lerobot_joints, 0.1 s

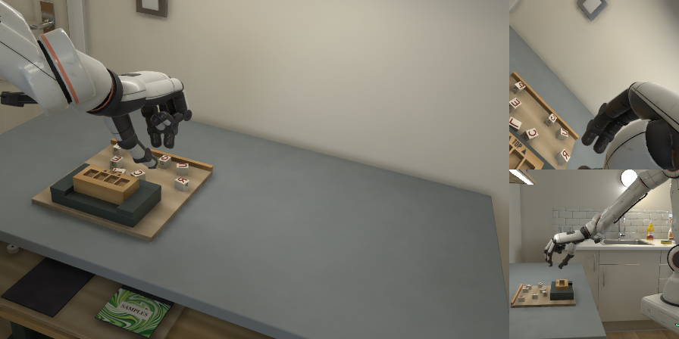R joints 64 3 127 88 34 -140, 422 -457 135, 25 -31 -92, 90 -29 34, 28, tips 21 39 176, 34 89 178, 9 89 178, -14 57 94, -30 55 85. Torso joints 482. Camera -332 -539 539, 86 -11 -50, -6 -99 10
{"j1.pos": 64.5, "j2.pos": 3.4, "j3.pos": 127.4, "j4.pos": 87.7, "j5.pos": 33.9, "j6.pos": -140.3, "grip.pos": 21, "thumb_x.pos": 21.2, "thumb_y.pos": 39.4, "thumb_z.pos": 176.3, "index_x.pos": 33.7, "index_y.pos": 88.7, "index_z.pos": 177.8, "middle_x.pos": 8.6, "middle_y.pos": 89.2, "middle_z.pos": 178.0, "ring_x.pos": -14.1, "ring_y.pos": 56.8, "ring_z.pos": 94.1, "little_x.pos": -29.8, "little_y.pos": 55.3, "little_z.pos": 84.7, "t1.pos": 481.8}

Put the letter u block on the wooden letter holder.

{"j1.pos": 63.2, "j2.pos": 8.5, "j3.pos": 122.7, "j4.pos": 86.7, "j5.pos": 37.1, "j6.pos": -145.0, "grip.pos": 19, "thumb_x.pos": 21.2, "thumb_y.pos": 40.4, "thumb_z.pos": 176.3, "index_x.pos": 33.7, "index_y.pos": 88.7, "index_z.pos": 178.7, "middle_x.pos": 9.6, "middle_y.pos": 89.2, "middle_z.pos": 178.0, "ring_x.pos": -14.2, "ring_y.pos": 56.9, "ring_z.pos": 92.4, "little_x.pos": -29.1, "little_y.pos": 55.3, "little_z.pos": 84.8, "t1.pos": 481.8}
